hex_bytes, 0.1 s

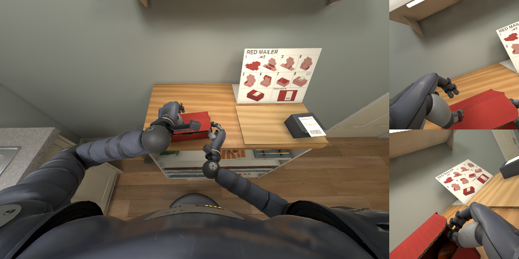R 75 533 367, -40 25 88, 87 -18 45, 0, tips 15 41 125, 24 57 126, 6 54 124, -10 43 56, -22 41 51. L -53 422 337, 25 88 41, 17 37 -91, 33, tips 15 -23 125, 24 -70 126, 6 -71 125, -10 -40 66, -21 -39 59. Base. Head 0 57. Camera 1496, 0 84 54, 100 0 0

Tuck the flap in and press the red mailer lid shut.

800800800800800800FFF80080080080080080080080080080080080080080080084C84684B8427CC84AA90800800800800800800800800800800800800800800800800800800800800
